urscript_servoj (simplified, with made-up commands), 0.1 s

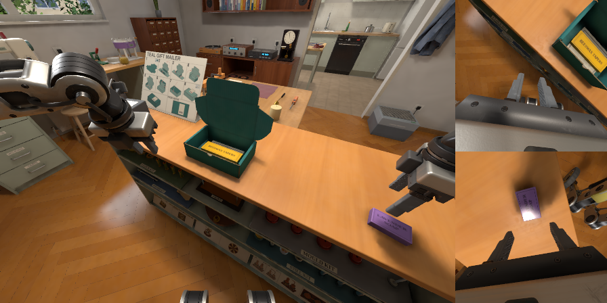R joints 110 92 -105 124 -89 95 -17, 315 -390 99, 0 -1 -100, -75 66 -1, 74. L joints 110 59 -102 122 -97 80 -116, 435 221 142, 34 0 -94, 0 -100 0, 30. Torso joints 334. Base. Head 0 42. Camera 124 0 413, 74 0 -67, 0 -100 0
right: servoj([1.9248, 1.6122, -1.8399, 2.1558, -1.5458, 1.6510, -0.2972])
right: rq_move(83)
left: servoj([1.9159, 1.0225, -1.7836, 2.1287, -1.6866, 1.3921, -2.0280])
left: rq_move(185)
set_torso([0.334])
set_base([0.000, 0.000, 0.0000])
set_head([0.0017, 0.7320])

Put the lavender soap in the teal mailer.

right: servoj([1.9414, 1.7388, -1.8817, 2.1797, -1.5982, 1.6555, -0.3929])
left: servoj([1.9138, 1.0231, -1.7849, 2.1283, -1.6887, 1.3901, -2.0284])
set_base([0.000, 0.000, 0.0003])
set_head([0.0043, 0.7294])
